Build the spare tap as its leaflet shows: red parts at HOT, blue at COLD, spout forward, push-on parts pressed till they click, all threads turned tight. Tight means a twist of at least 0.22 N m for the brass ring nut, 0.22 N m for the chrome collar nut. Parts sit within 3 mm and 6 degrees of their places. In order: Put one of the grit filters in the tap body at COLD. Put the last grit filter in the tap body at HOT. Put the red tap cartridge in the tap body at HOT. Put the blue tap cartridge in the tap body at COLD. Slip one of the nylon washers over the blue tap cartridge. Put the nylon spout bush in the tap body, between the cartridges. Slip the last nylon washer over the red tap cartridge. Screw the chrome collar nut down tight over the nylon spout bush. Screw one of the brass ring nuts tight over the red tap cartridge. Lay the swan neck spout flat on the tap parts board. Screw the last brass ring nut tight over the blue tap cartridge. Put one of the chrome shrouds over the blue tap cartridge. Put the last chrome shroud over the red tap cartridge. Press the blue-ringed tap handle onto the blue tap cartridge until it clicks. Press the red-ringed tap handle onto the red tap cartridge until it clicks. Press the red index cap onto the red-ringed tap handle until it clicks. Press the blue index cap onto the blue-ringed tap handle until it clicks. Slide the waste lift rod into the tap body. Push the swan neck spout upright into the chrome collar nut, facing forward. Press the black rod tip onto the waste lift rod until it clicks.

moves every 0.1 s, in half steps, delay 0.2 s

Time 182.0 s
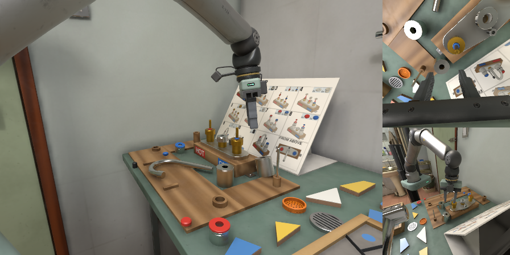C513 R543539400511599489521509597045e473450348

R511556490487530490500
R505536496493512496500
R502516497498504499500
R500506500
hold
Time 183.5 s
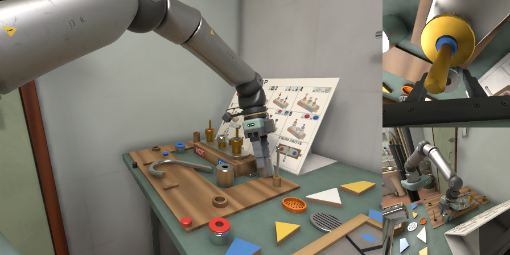C513 R549563392514595473551516584060e477467359

R500500500500500500480
hold
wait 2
R499492502
R498480503500500500495
R498474503
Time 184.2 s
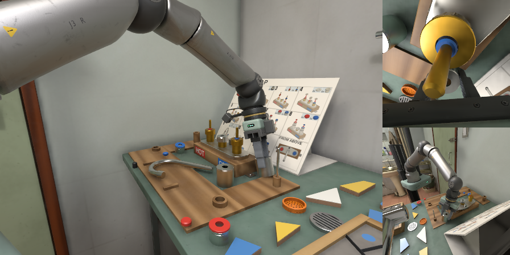C513 R549564393514595473551516584045e477467359

R499478502
R499484502
R499492502
hold
hold
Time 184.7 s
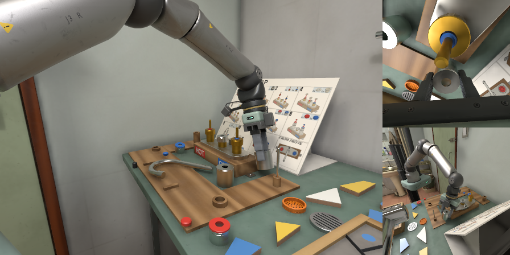C513 R548558393514595473551516584045e476465358

R500482500502500501500
R499458502503498502500
R496434502509494505500
R493418505516488509500
R487410511517486510500
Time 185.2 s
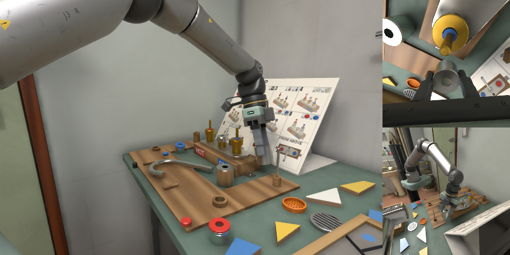C513 R548552394513596475550515585045e475459355

R479412520516486512500
R464424534518486513500
R451442543518486513500
R445474547514488513500
R449504544510490511500
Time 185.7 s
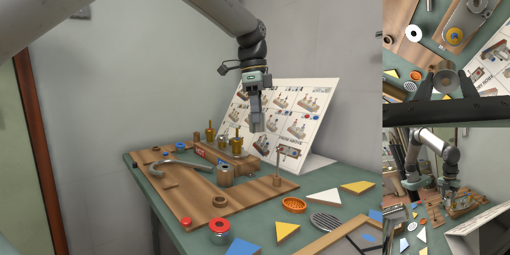C513 R543531398506599491538506592045e473449347

R467520529508494507500
R486520513
R498514503
hold
hold
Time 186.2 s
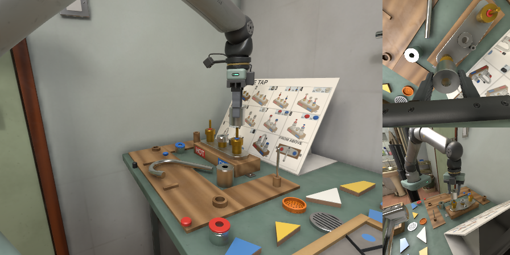C513 R532530408499600500531500595045e471447346

hold
R500506500
R500516500498500499500
R500532500
R500544500
R501540498
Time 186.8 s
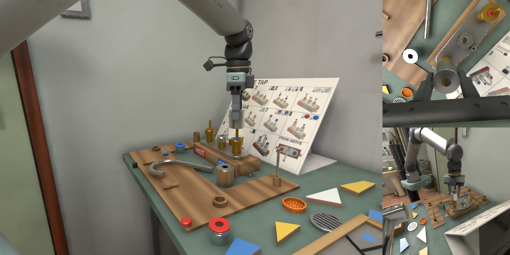C513 R532533408499600500531500595045e471447347

R500530500501500498500
R500524500
R500520500
R500518500
R500520500
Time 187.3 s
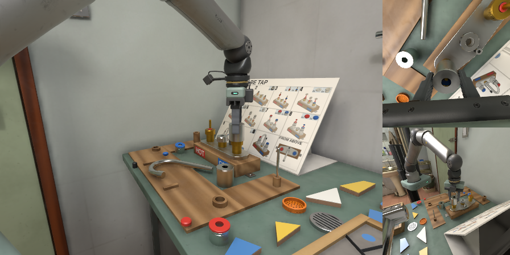C513 R532542408500600500531500595045e472450349

R500520500
R500520500
R500520500
R500520500
R500518500
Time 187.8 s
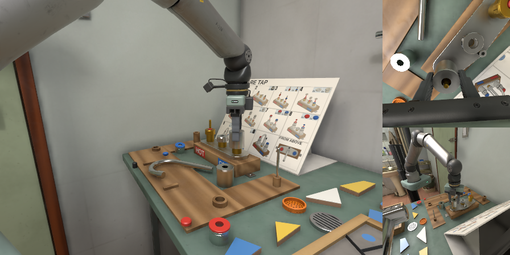C513 R532548408500600500531500595045e473452350

R500516500
hold
hold
R500502500500500500510
hold
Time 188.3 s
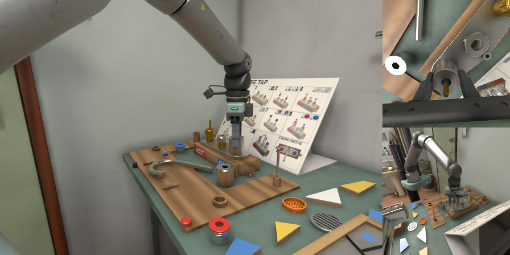C513 R532552408500600500531500595045e474454351

hold
hold
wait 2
R500482500
R500460500e499484486
R500440500
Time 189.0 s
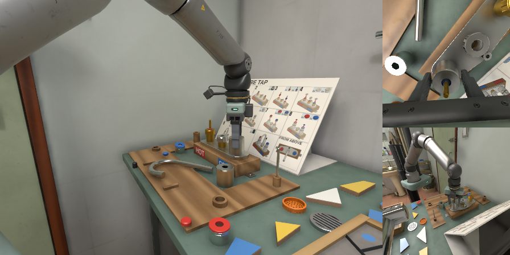C513 R532552408500600500531500595055e474454351

R500432496
R489434480500492500500
R479444460500482500500
R471468446499472502500
R468494440499466502505
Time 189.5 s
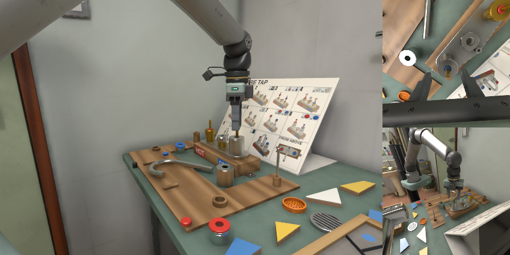C513 R531535405500600500526500596055e470443343

R467514437500464500500
R470528441500464500500
R474546453500464500500
R480558463500464500500
R487562474499466502500
